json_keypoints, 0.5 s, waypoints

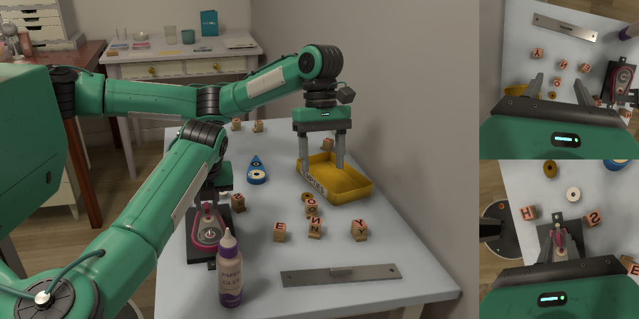R 493 133 51, -13 31 -94, 93 38 -1, 26. L 738 185 153, 12 -33 -94, -93 -37 1, 64. Base. Camera 734 -500 560, -21 84 -51, 97 24 -2
{"right": {"points": [508.9, 95.3, 164.0, 471.6, 124.1, 51.3, 514.0, 141.5, 51.0]}, "left": {"points": [723.2, 224.5, 265.8, 699.0, 169.6, 153.6, 777.2, 200.9, 153.1]}, "base": [0.0, 0.0, 0.000]}

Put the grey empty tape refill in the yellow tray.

{"right": {"points": [508.4, 95.4, 164.1, 479.4, 127.6, 51.4, 505.2, 138.1, 51.2]}, "left": {"points": [723.3, 224.6, 265.6, 699.1, 169.8, 153.5, 777.3, 201.0, 152.9]}, "base": [0.0, 0.1, 0.000]}
